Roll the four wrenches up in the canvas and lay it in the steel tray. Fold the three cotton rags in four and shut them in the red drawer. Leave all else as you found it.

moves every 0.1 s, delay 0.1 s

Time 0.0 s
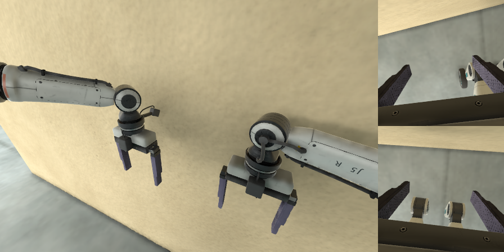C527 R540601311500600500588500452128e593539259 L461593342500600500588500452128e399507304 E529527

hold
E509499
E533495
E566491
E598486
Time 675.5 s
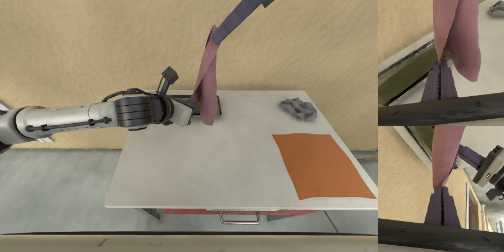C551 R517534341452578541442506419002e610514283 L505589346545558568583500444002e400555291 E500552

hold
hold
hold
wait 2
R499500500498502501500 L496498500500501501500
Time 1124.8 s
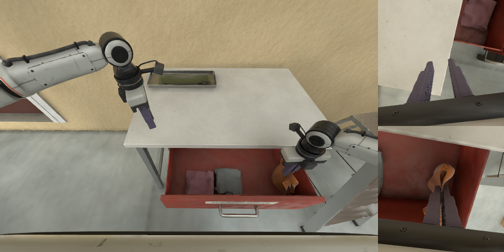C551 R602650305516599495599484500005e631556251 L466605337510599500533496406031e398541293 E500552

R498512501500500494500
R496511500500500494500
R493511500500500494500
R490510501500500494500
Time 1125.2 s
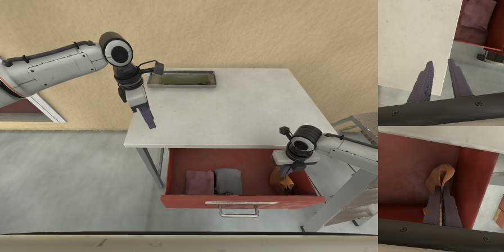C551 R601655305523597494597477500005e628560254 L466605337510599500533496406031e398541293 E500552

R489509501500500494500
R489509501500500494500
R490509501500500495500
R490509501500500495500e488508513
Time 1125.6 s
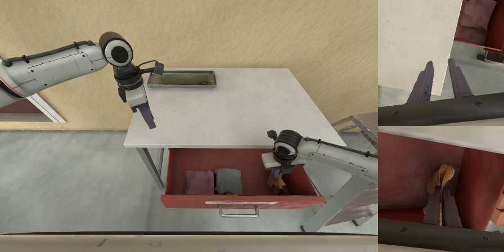C551 R596660305533594494594467500005e622567260 L466605337510599500533496406031e398541293 E500552

R490509501500500495500e488508512
R490508501500499495500
R489508500500499495500
R490508501500500495500
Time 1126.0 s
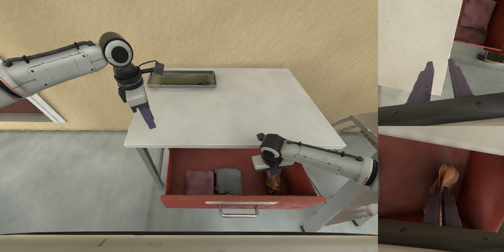C551 R592664306540592494592460501005e616571265 L466605337510599500533496406031e398541293 E500552

R490508501500500495500
R490508500500500495500
R489508500500500495500
R489508500500500495500
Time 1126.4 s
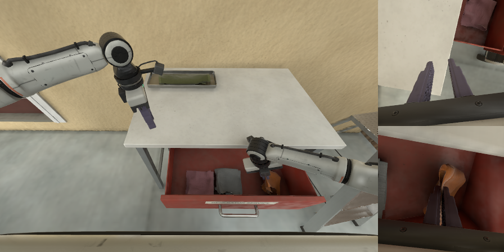C551 R588667306547588494588453501005e609576269 L466605337510599500533496406031e398541293 E500552

R489508500500500495500
R490508501500500495500
R491507501500500496500
R493505500500500497500
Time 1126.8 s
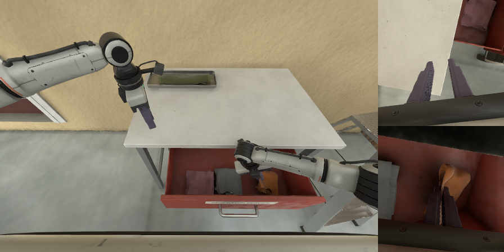C551 R583671306553585494585447501005e602581272 L466605337510599500533496406031e398541293 E500552

R495503500501500498500
R497502500
R499501500500500499500
hold
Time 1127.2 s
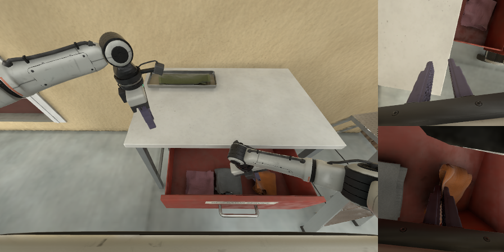C551 R581672306555583495583445500005e600582273 L466605337510599500533496406031e398541293 E500552

hold
R498503500500500499500
R495507500500500498510
R496507500500500497505
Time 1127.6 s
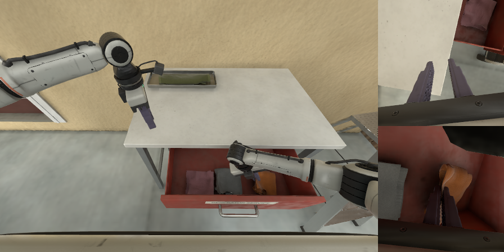C551 R581672307556583495583444500005e599583273 L466605337510599500533496406031e398541293 E500552

R497504500500499498514
R496501499500500502500
R494499499500500506506
R491497500500500508500
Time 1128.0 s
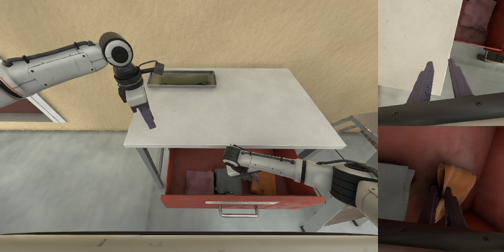C551 R579674306556583494583444500021e597584273 L466605337510599500533496406031e398541293 E500552

R487495501500500508500
R487495501500500507500
R489495500500500507500
R490494500500501507500
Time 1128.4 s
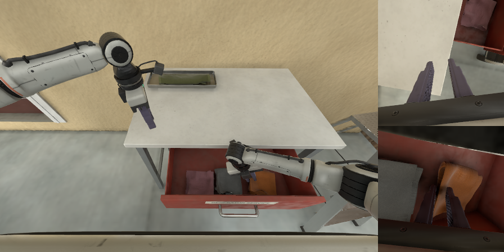C551 R574673307548588495588452501021e599583273 L466605337510599500533496406031e398541293 E500552

R491493500500501507503
R494492501500500507500
R497492500500500508505
R499490500501500508500e516489495
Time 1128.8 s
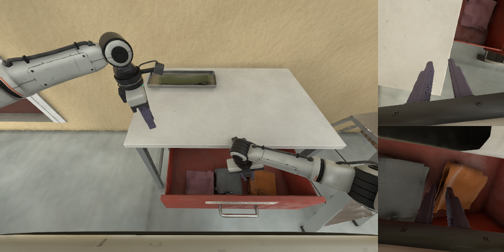C551 R570669307536593495593464500021e605580270 L466605337510599500533496406031e398541293 E500552

R500489500501500507508
R500487501501500507500
R500486501500500507500
R500486501500500507500
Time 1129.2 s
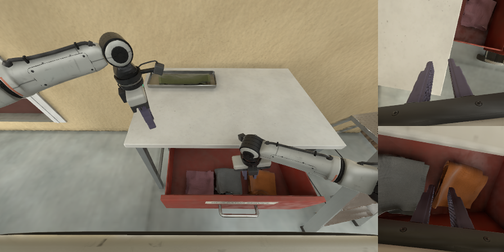C551 R570664307526597496597474500029e612575268 L466605337510599500533496406031e398541293 E500552

R501485500501500507505
R501484501501500507500
R502483500501500506503
R503482501501500506500
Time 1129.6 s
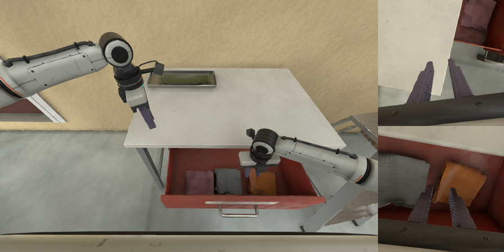C551 R570657307515599497599485500037e618570264 L466605337510599500533496406031e398541293 E500552

R503481501501500506500
R503481501501500505500
R503482501501500505503
R503485501501500504500
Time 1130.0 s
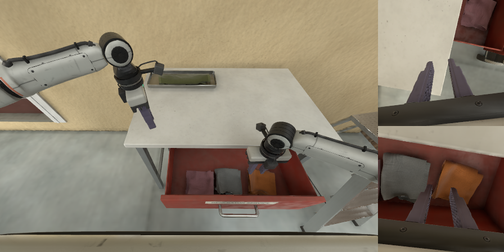C551 R572649307507600499600493500040e623565260 L466605337510599500533496406031e398541293 E500552

R503489500501500503500
hold
R501499500
R500500500
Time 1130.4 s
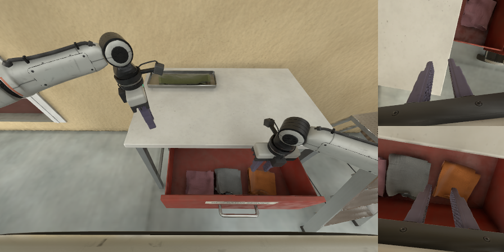C551 R573645307503600500600497500040e625563258 L466605337510599500533496406031e398541293 E500552

hold
R500499500
R500495499499498502500
R500490499499495503500
R501485498499491504500
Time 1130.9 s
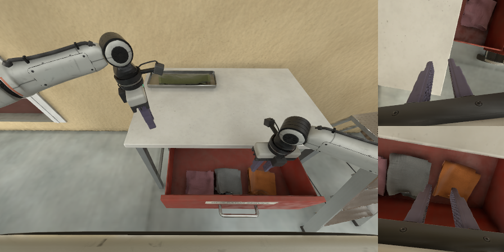C551 R573643307502600500600498502040e626562257 L466605337510599500533496406031e398541293 E500552

R500482497498489506497
R500480496498487507500
R500480494498486508500
R500482493497486508496
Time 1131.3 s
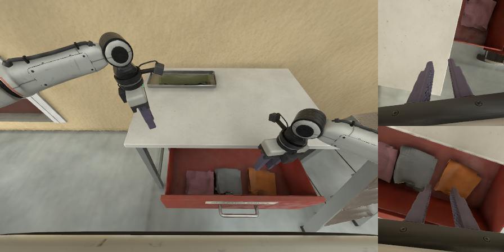C551 R573635305493600497598508519037e630556253 L466605337510599500533496406031e398541293 E500552

R500485492498486507496
R499489492499487507500
R499492491500487508500
R499494490501486508500
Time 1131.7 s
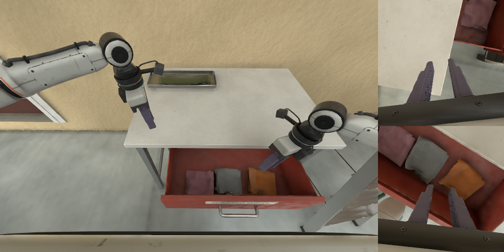C551 R573630302484598492591518537033e632553251 L466605337510599500533496406031e398541293 E500552

R498495488502486508500
R498495487502486508500
R499495485502486508496
R498495484502487508500
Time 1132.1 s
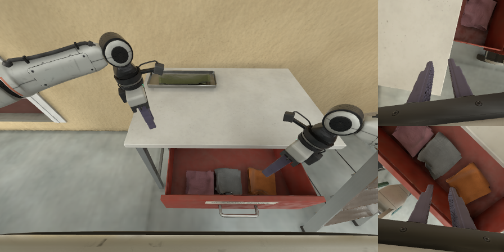C551 R572627297472596490577528558033e635548243 L466605337510599500533496406031e398541293 E500552

R497496483502487508494
R498497483502486508500
R498498483502486508500
R497498483503486507500
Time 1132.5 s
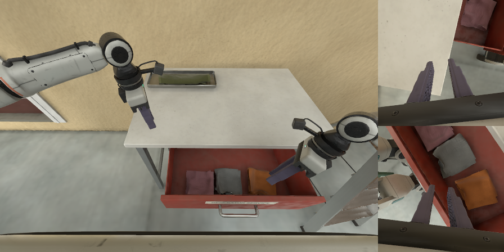C551 R571625289463592487559534573027e637544238 L466605337510599500533496406031e398541293 E500552

R497499482504487507500
R497501482505487507500
R496502481507487506497
R496504480508488506500
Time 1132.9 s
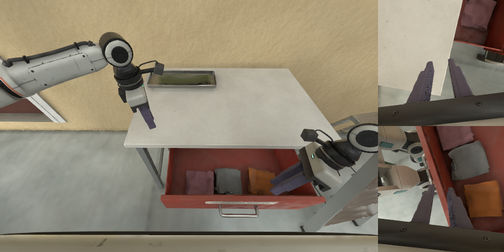C551 R569625282457589485542535584027e638540234 L466605337510599500533496406031e398541293 E500552

R495505479508488507500
R494506480508487507500
R494507481508487506500
R494508482508488505500
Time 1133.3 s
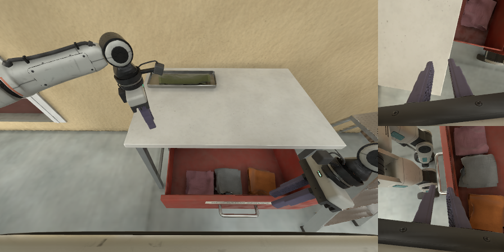C551 R567628273450586487519525595024e638533227 L466605337510599500533496406031e398541293 E500552

R494510485508489505500
R491516487509492502500
R488521489511496499500
R485526491513498498500
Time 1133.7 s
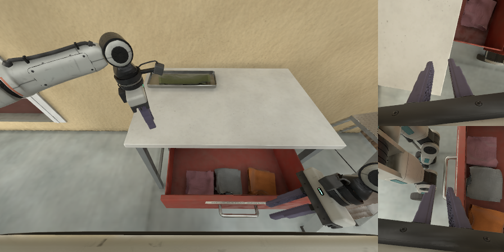C551 R563634266448585492505513599024e638532226 L466605337510599500533496406031e398541293 E500552

R483528493512498498500
R483526497510498496500
R484523500509500492500
R486519502508501490500
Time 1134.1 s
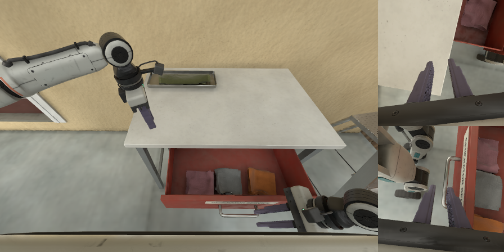C551 R557644264451587503502498600024e638538229 L466605337510599500533496406031e398541293 E500552

R488516505507501488500
R492513505505502489500e493530513
R494509504504502492500
R497504503503501496500
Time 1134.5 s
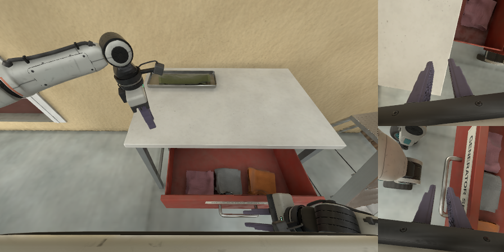C551 R551651265467593514503487599024e635553235 L466605337510599500533496406031e398541293 E500552

R499501501
hold
hold
R500503501500500498500
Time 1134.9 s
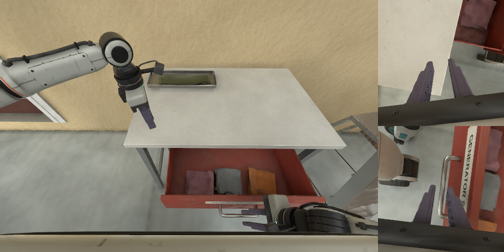C551 R550652266469594515503485599024e635554235 L466605337510599500533496406031e398541293 E500552

R500506502501501495500
R499509502502501493500
R499511503502501492500
R499512503502501491500
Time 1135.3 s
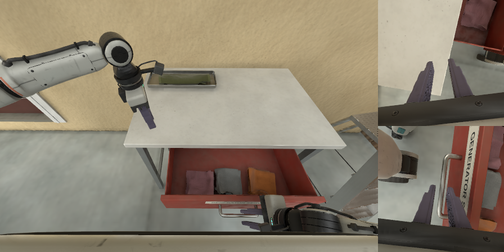C551 R550655266476596517503483598024e632562237 L466605337510599500533496406031e398541293 E500552

R499511503502501491500
R499509502502501493500
R499507501501501495500
hold
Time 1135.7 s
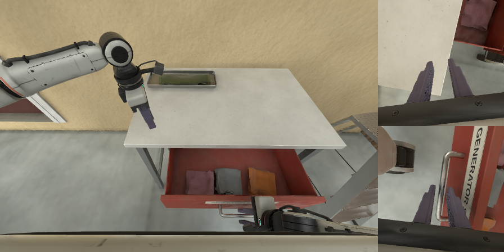C551 R550660268488597520502480598024e627571240 L466605337510599500533496406031e398541293 E500552

R500501501500500499500
hold
hold
R500500500500500500485
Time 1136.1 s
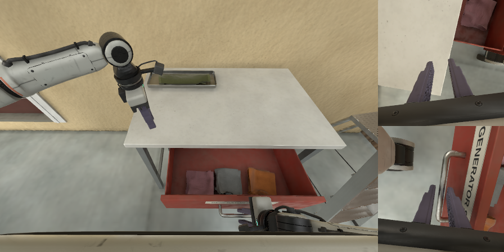C551 R550660268490597520502480598024e627572240 L466605337510599500533496406031e398541293 E500552

hold
hold
hold
R500500498500500500500
hold
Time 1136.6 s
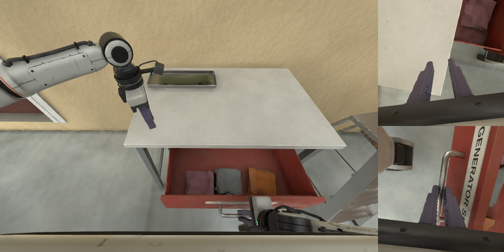C551 R550660268490597521502479598012e627572240 L466605337510599500533496406031e398541293 E500552

R500500498500501500496
hold
R500500498499501500490
hold
hold
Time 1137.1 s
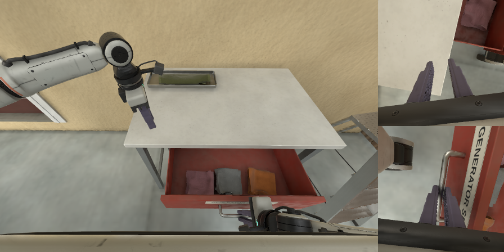C551 R550660268490597521501479598012e627572240 L466605337510599500533496406031e398541293 E500552

hold
R500500502501501500500
R500500506502501500500
R500501512504502499500
R500501519506502499500
R500501527508502498500
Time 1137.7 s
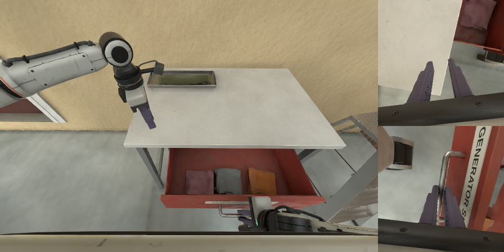C551 R550660269490597522501478598012e626572241 L466605337510599500533497406031e398541293 E500552

R500502531509502498500
R500502531510503498500
R500502530510503499500
R500502530509502499500
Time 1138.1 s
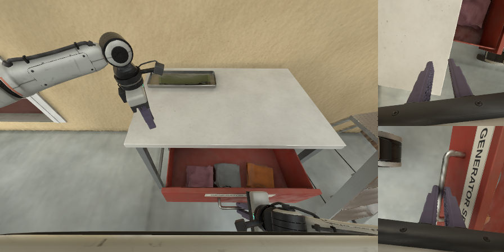C551 R550660276493595529500471596012e625574242 L466605337510599500533497406031e398541293 E500552

R500502530509502499500
R500502530509502498500
R500502529509503498500
R500502529508502499500
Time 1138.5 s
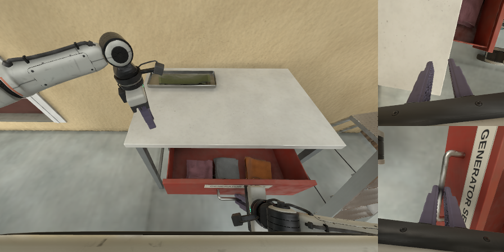C551 R550660284495592538500462592012e623576243 L466605337510599500533497406031e398541293 E500552

R500502529507502499500
R500502529507502499500
R500501529507502500500
R500501528506502500500
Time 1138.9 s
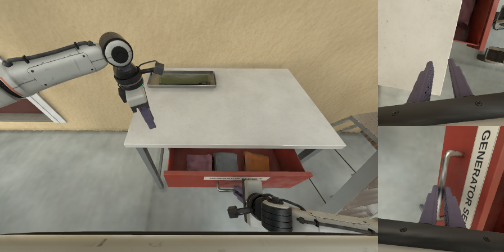C551 R550660293497589546500454589012e621579244 L466605337510599500533497406031e398541293 E500552

R500501528506502500500e494504509
R500501528506501500500
R500501528506501500500
R500501529507502499500
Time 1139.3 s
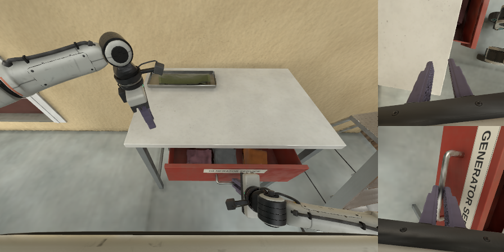C551 R550660300498586550500450586012e620579247 L466605337510599500533497406031e398541293 E500552

R500501528507502499500
R500501528506501500500
R500500528506501500500
R500500528506501500500
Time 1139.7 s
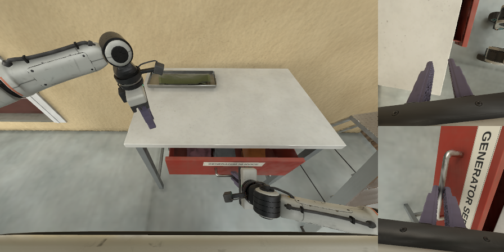C551 R550660309499583556500444583012e618581249 L466605337510599500533497406031e398541293 E500552

R500500527506501500500
R500500526505501499500
R500500525505501499500
R500499522505501500500
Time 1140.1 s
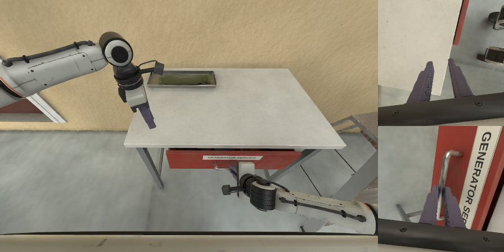C551 R550660316500580561500439580012e616582251 L466605337510599500533497406031e398541293 E500552

R500499519504501500500
hold
R500499511503501500500
hold
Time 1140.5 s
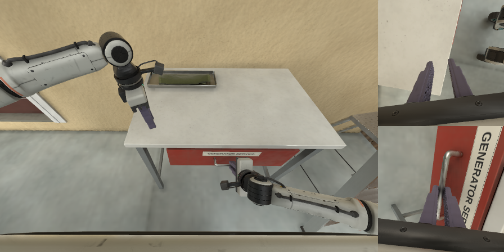C551 R551660320500578562500438578012e616583251 L466605337510599500533497406031e398541293 E500552

hold
R500499510
R500499511
R500499513
R500499514
